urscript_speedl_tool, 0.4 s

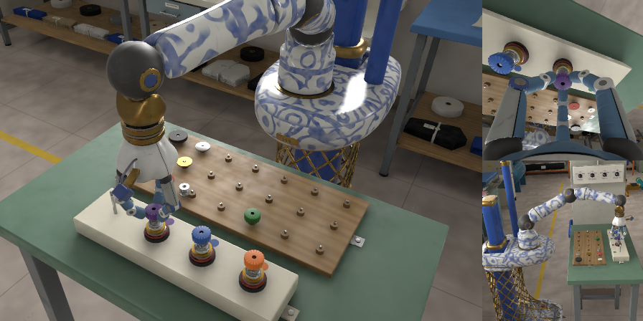R -132 520 534, -1 100 1, -75 -1 66, 24, tips 0 -20 146, 17 10 146, -17 10 146. Base. Camera 1498, 1 62 79, 100 -2 0

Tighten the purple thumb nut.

speedl(in_tool([0.000, 0.000, -0.001, 0.00, 0.02, 2.23]), a=5)
rq_move(238)
set_thumb([0.000, -0.003, 0.001])
set_index([0.005, 0.003, 0.004])
set_middle([-0.005, 0.004, 0.004])
set_base([0.000, 0.000, 0.000])
